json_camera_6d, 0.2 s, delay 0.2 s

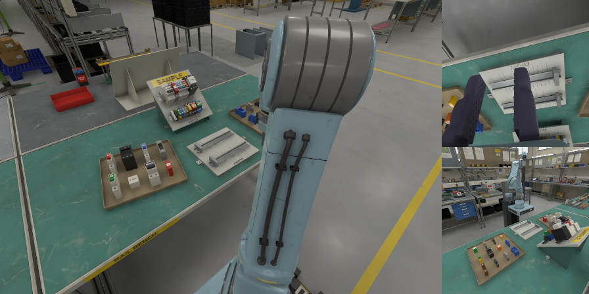R 142 -15 676, 0 75 66, -81 39 -44, 31. Base. Camera 653, 0 -75 -66
{"arm": {"position": [0.142, -0.015, 0.676], "rotation": [0.589, 0.531, -0.610, -0.808, 0.386, -0.444], "gripper": 0.031}, "base": [0.000, 0.000, 0.000]}

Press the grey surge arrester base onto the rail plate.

{"arm": {"position": [0.053, -0.020, 0.718], "rotation": [0.547, 0.548, -0.633, -0.837, 0.358, -0.414], "gripper": 0.031}, "base": [0.000, 0.000, 0.000]}
